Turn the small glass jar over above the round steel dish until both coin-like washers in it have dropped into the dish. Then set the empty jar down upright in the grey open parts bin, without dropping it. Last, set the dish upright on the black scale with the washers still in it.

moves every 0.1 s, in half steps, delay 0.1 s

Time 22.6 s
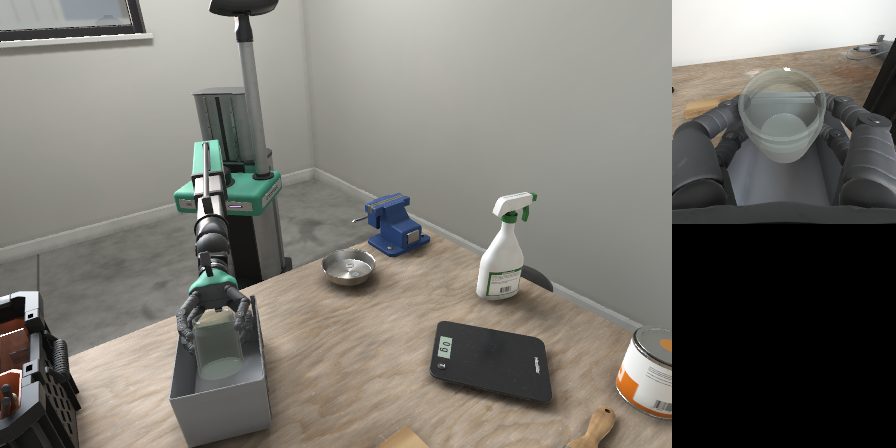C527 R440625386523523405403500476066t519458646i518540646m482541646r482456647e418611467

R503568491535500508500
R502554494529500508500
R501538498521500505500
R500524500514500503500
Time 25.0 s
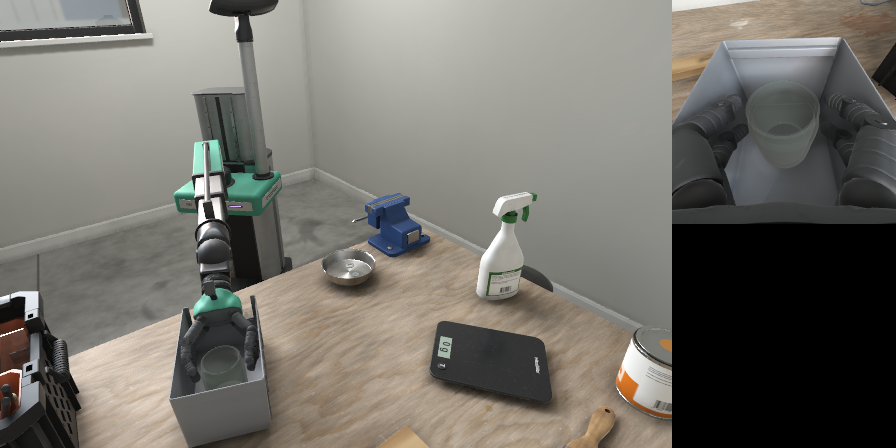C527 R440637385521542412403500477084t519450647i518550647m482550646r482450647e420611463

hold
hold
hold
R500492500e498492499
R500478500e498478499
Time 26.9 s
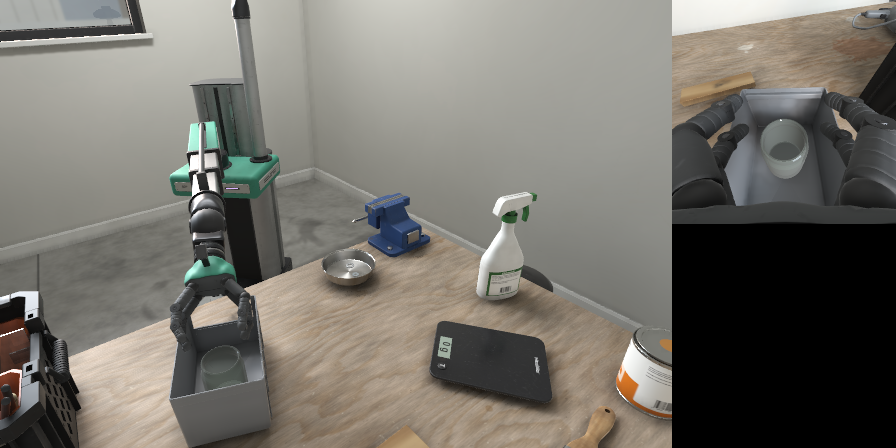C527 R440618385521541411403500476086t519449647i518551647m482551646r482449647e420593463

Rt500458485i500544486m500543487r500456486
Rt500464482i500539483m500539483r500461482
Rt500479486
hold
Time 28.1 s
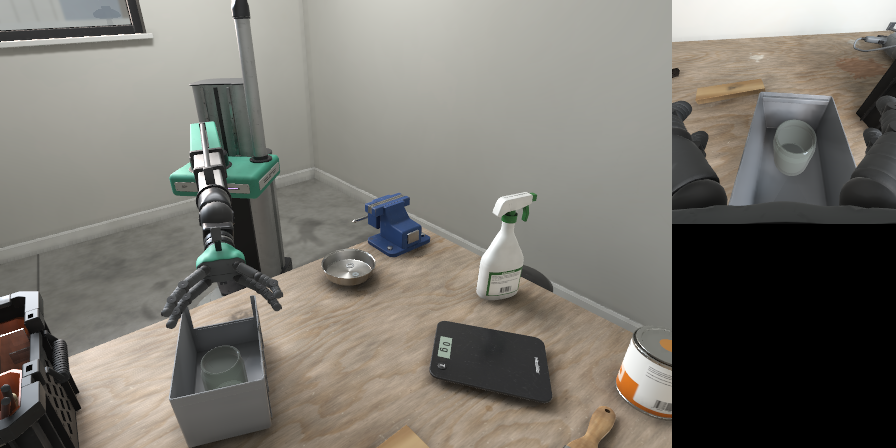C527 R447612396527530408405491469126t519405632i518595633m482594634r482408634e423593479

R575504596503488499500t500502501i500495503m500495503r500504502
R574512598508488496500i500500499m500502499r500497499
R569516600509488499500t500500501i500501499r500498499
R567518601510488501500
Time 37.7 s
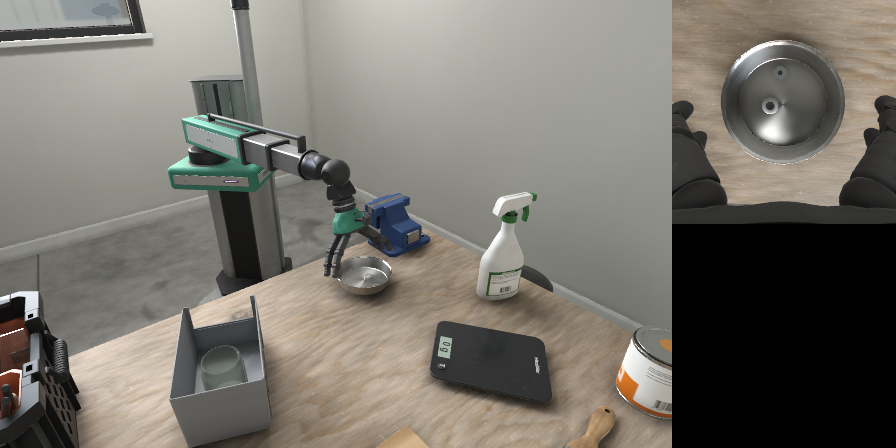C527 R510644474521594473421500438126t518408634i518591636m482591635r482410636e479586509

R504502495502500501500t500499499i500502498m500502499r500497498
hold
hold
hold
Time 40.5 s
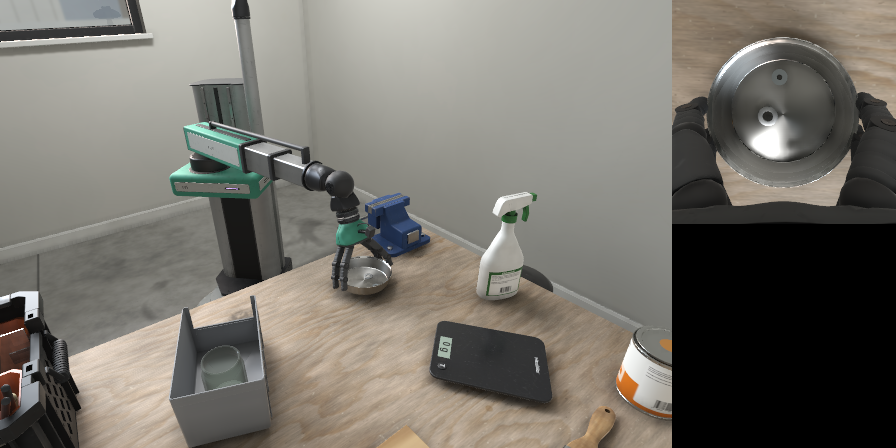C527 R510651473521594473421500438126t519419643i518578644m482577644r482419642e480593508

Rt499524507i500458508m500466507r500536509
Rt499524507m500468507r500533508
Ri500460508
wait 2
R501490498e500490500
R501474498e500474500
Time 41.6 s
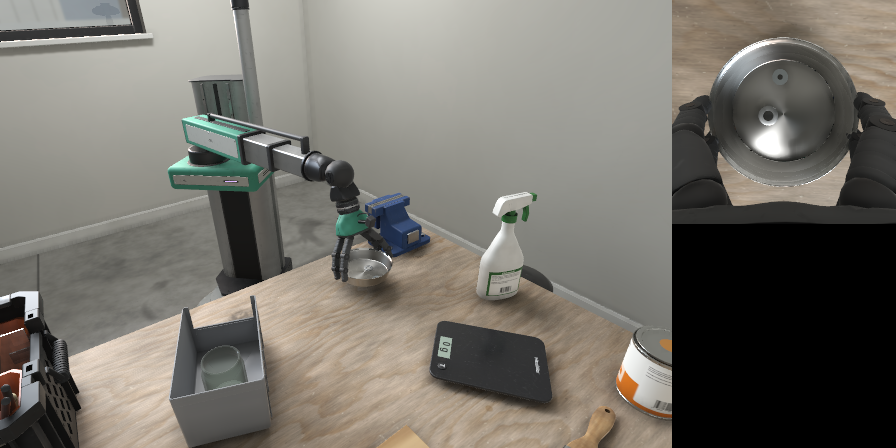C527 R510643473521594473421500438126t519421643i518577644m482574644r482423643e480585507

Ri501459508r501531508
hold
hold
R510498491
R520498477
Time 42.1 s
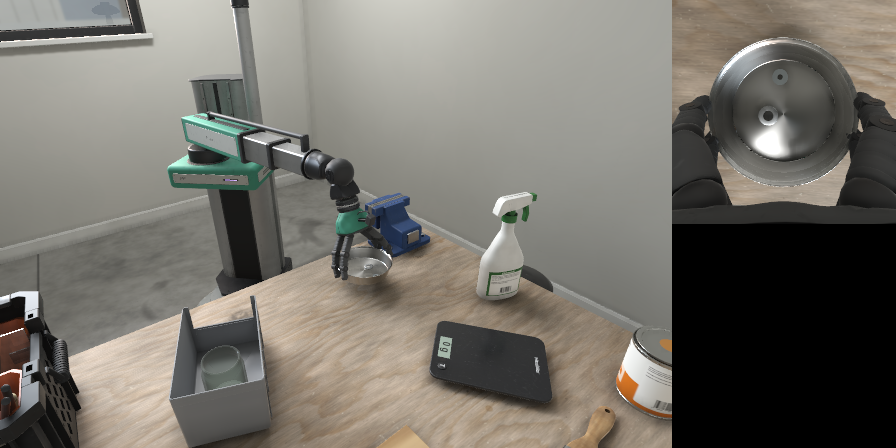C527 R510643473521594473421500438126t519420643i518577644m482574644r482423643e481585507

R531500464
R537500456
R547500444
R554500436
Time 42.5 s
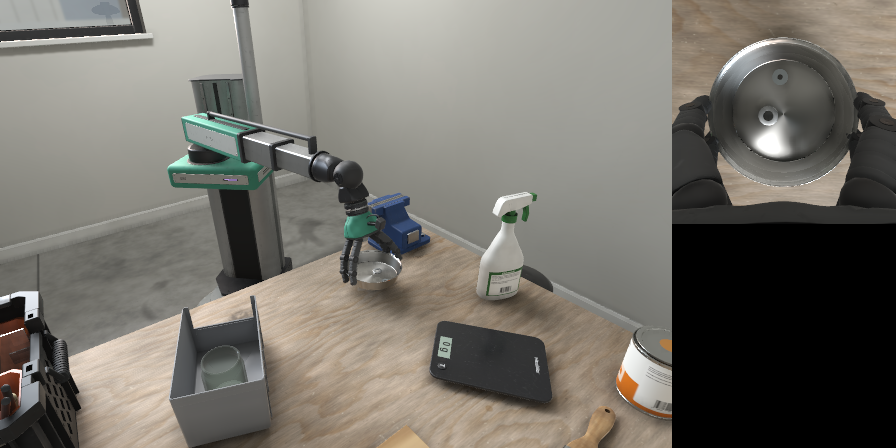C527 R518643464521594474421500438126t519420643i518577644m482574644r482423643e489585497

R560500430
R562498426t498524507i501459508m501468507r501530508
R564500425i501459508m501468507r501530508
R564500425i501459508m501468507r501530508
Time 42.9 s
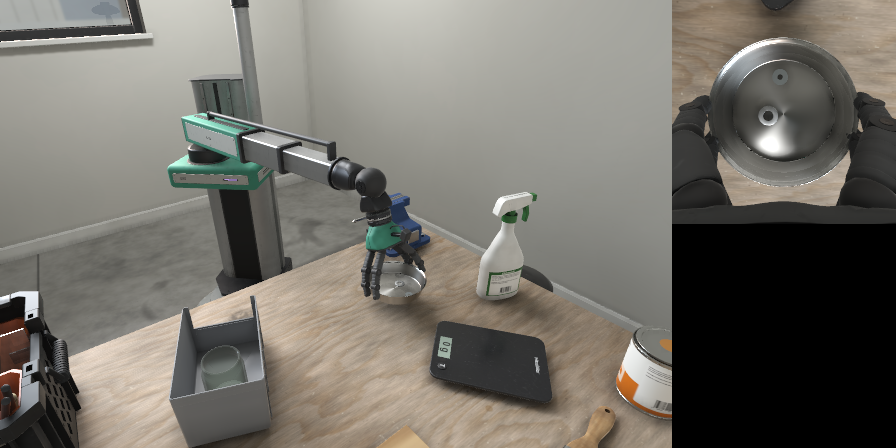C527 R532643448521594474421500438126t519420643i518577644m482574644r482423643e503585480

R564498425i501459508m501468507r501530508
R564498425i501459508m501468507r501530508
R563498427i501458508m501468507r501530508
R564500425t498523507i501458508m501468507r501530508
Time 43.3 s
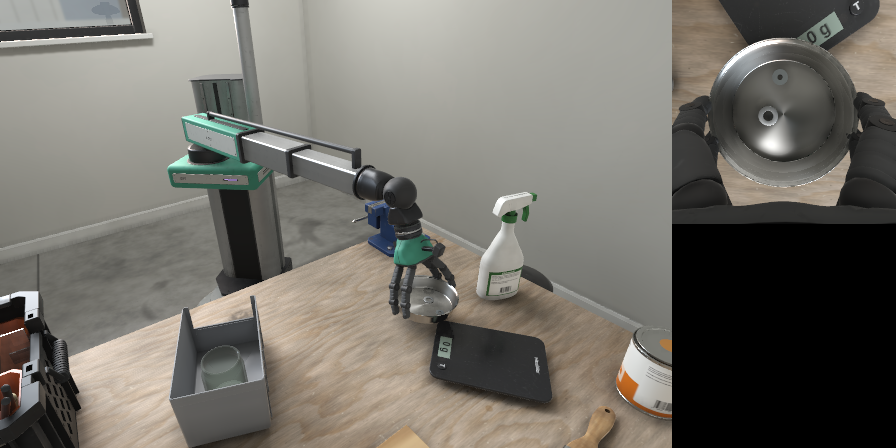C527 R546643431521594474421500438126t519420643i518577644m482574644r482423643e518585464

R564498425i501458508m501468507r501530508
R562498426i502458508m502468507r501530508
R557498433i502458508m502468507r502530508
R553498438t498524507i502458508m502468507r502530508
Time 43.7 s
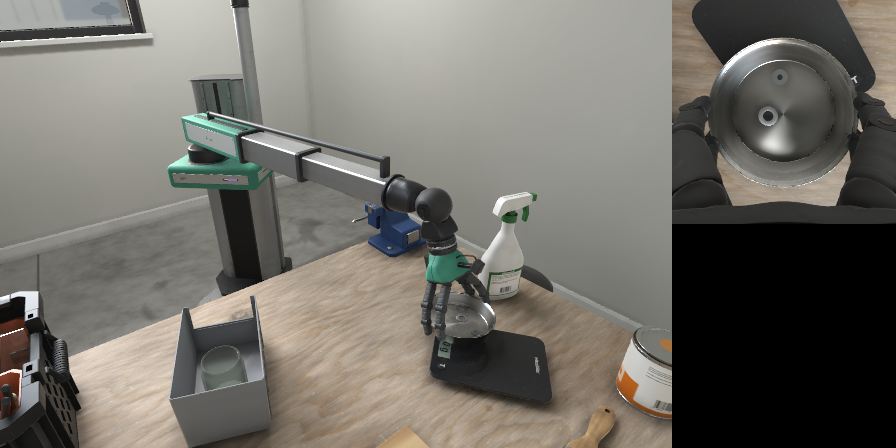C527 R560643414521594474421500438126t519420643i518577645m482573644r482423643e532585447

R546498448i502458508m502468507r502530508
R536498457i502458508m502468507r502530508
R526498469i502458508m502468507r502530508
R518498479i502458508m502468507r502530508
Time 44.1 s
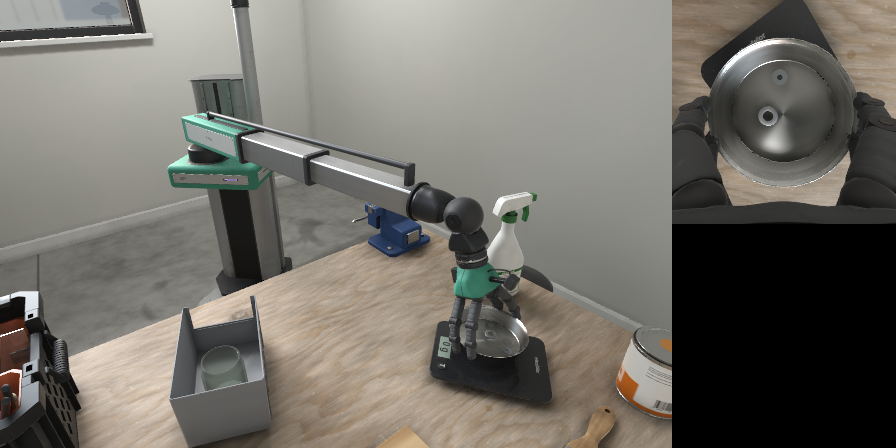C527 R570643403521594474421500438126t519420643i518577645m482573644r482422643e540585437

R510498489i502458508m502468507r502530508
Ri502458508m502468507r502530508
Ri502458508m502468507r502530508
Ri502458508m502468507r502529508
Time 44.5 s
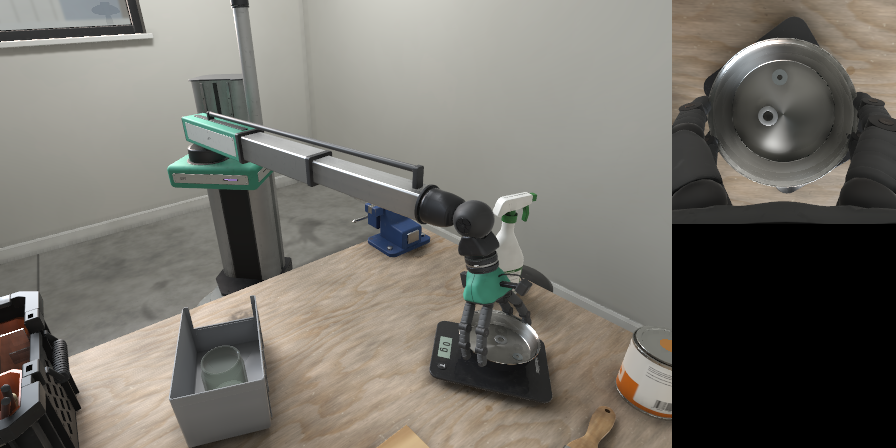C527 R572643401521594473421500438126t519420643i518577645m482573644r482422643e542585436

R499500502i502458508m502468507r502529508
R499508502i502458508m502468507r502529508e497510503
R500518500i502458507m502468507r502529508e497522501
R500522500i502458507m502468507r502529508e497526501
R500514500i502458508m502468507r502529508e497518501
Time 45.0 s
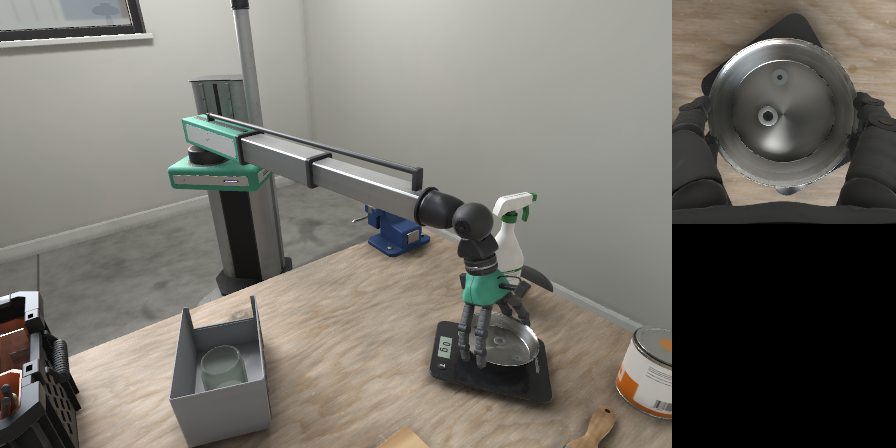C527 R572646401521594473421500438126t519420643i518577645m482573645r482422643e542588436

Ri502458508m502468507r502529508e499508502
Ri502458508m502468507r502529508
R500500500500500500500i502458508m502468507r502529508
Ri502458508m502468507r502529508
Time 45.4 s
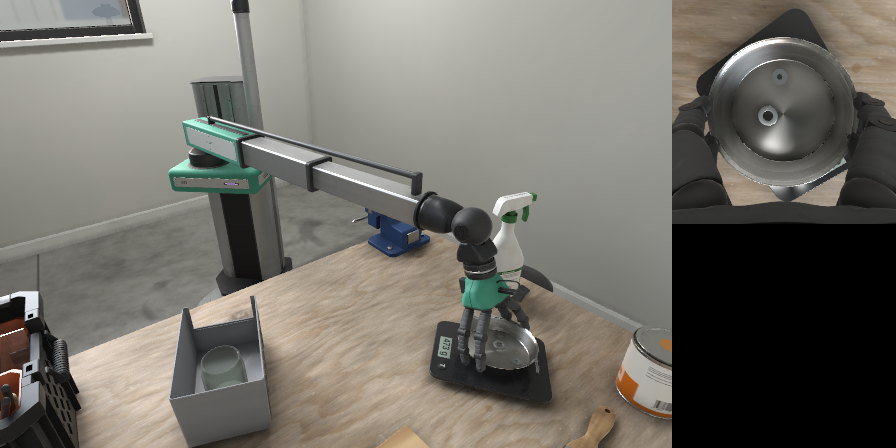C527 R572646401521594473421500438126t519420643i518577645m482573645r482422643e541589436

R500502500t498521507i502462508m502471507r502526508
Rt499509504i501483506m501487505r501511505
Rt500499500i500501500m500500501r500500501
Rt500499499i500502499m500501500r500500501
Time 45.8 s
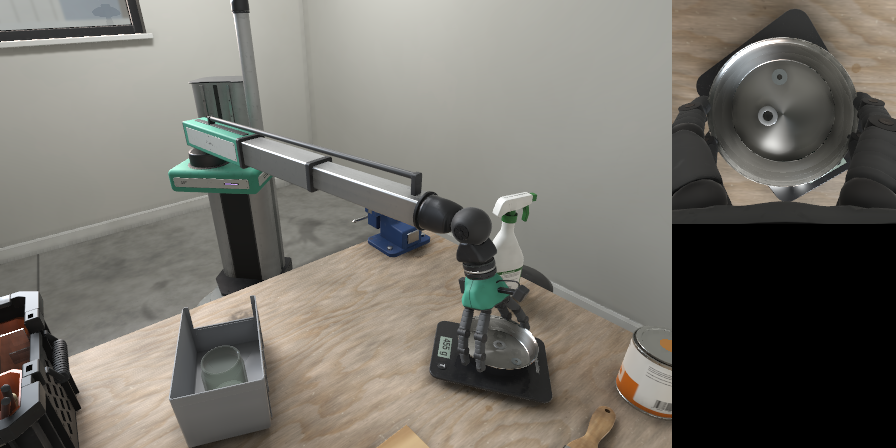C527 R572647401521594473421500438126t519419643i518577644m482575644r482420642e541589436

Rt500498498i500503498m500501501r500500501
Rt500497498i500503498m500501501r500499501
Rt499493494i500509493m500510494r500492495
Rt499488490i500517489m500517487r500486489
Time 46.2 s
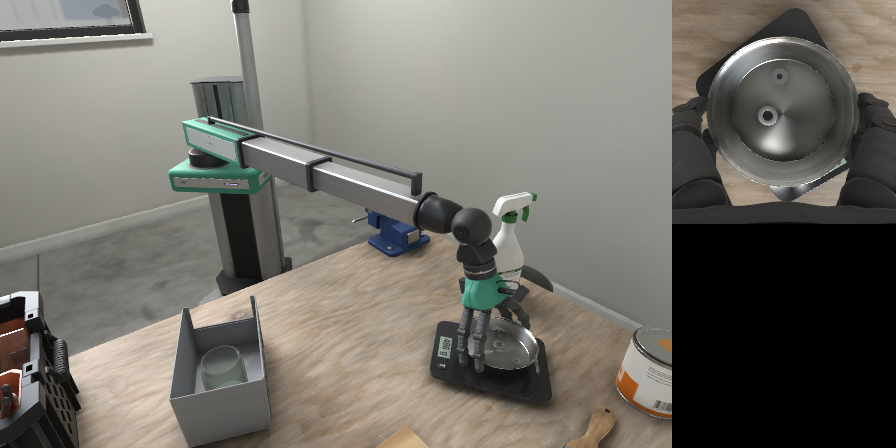C527 R572647401521594473422500438126t519415640i518581642m482580643r482415641e542589436

Rt500492494i500513492m500517487r500487489
Ri500505496m500508494r500495495
Rt500500501m500501500r500501501
R496496505495500496500t500501501
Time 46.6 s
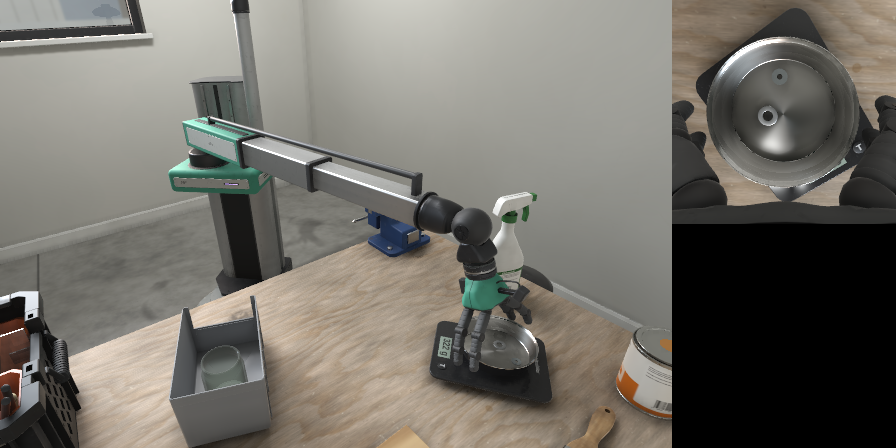C527 R572647401521594473421500438126t519406633i518594634m482593634r482407634e542589436

R490488511487500489500
R485478520480500485500m500499500r500501500
R481470523473500480500
R478456528469500474500
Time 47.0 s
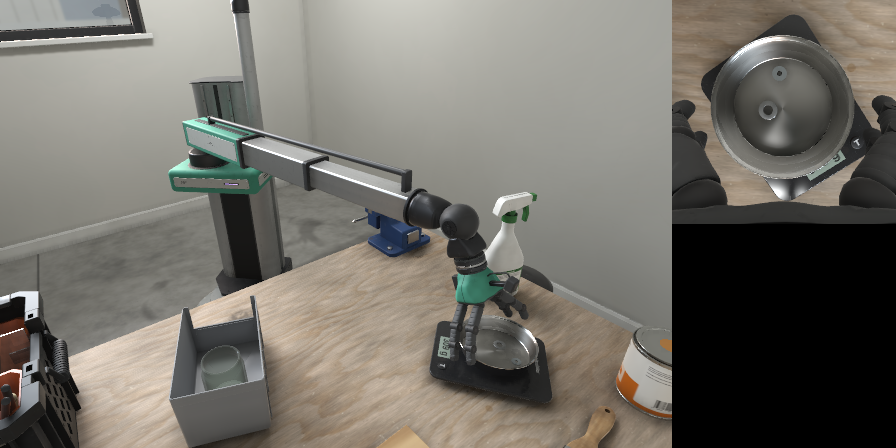C527 R569643404529588463422500438126t519407634i518592634m482593634r482407634e533589447

R474444533464500470500
R476438532463500472500
R478440528469500474500
R482448521474500478500
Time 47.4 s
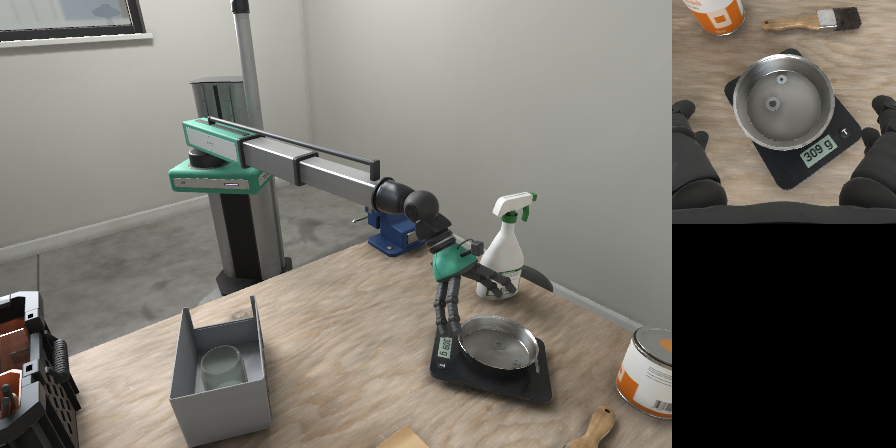C527 R565631410546567442422500438126t519407634i518592634m482592634r482408634e518589466

R486458516480500485500
R493474508488500492500
R497488503495500496500
hold
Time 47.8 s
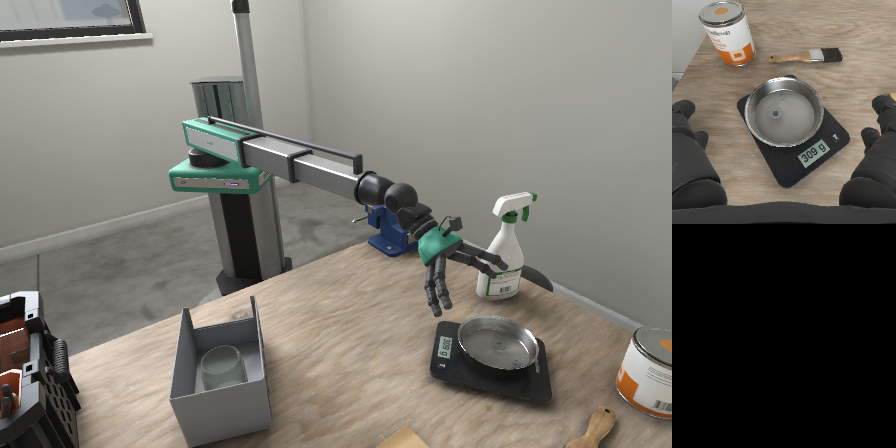C527 R562622413552555434422500438126t519407634i518592634m482592634r482408634e513589472

hold
hold
hold
hold
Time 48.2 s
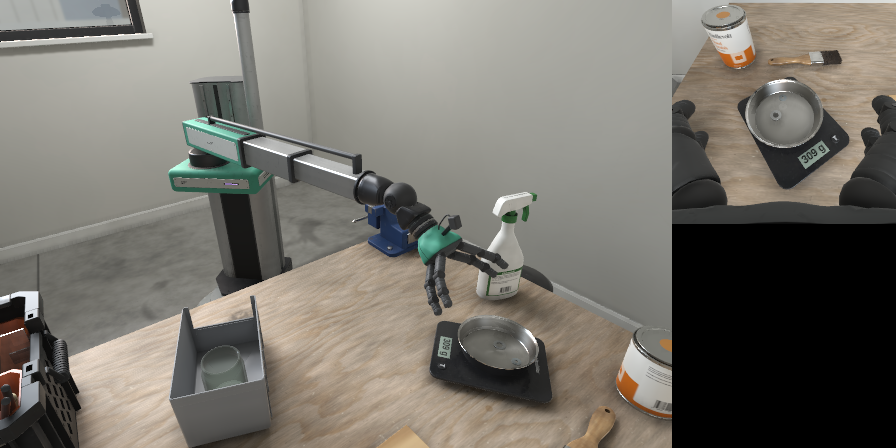C527 R562622413552555434422500438126t519407634i518592634m482592634r482408634e513589472

hold
hold
hold
hold
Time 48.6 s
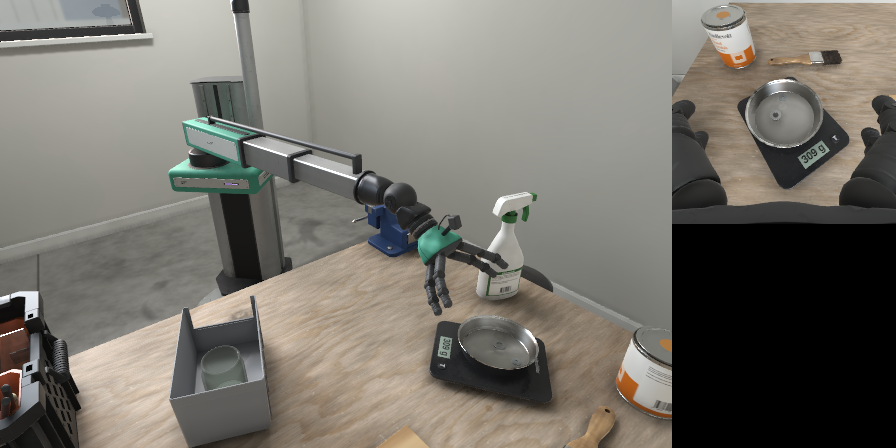C527 R562622413552555434422500438126t519407634i518592634m482592634r482408634e513589472

done
